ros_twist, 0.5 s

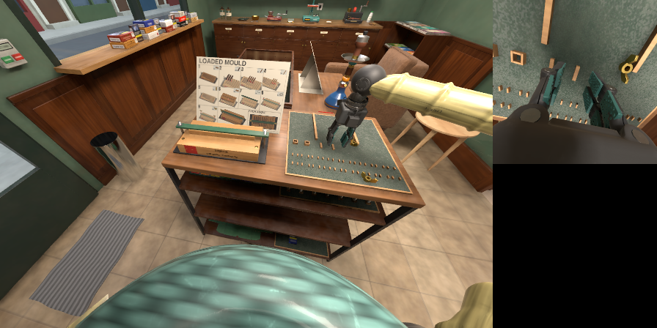R 698 -290 58, 0 0 -100, -7 -100 0, 44. Camera 128 9 492, 66 9 -74, 13 -99 0

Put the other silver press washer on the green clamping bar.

twist: {linear: {x: 0.004, y: -0.003, z: -0.051}, angular: {x: 0.00, y: 0.00, z: 0.00}}
gripper: {position: 0.018}
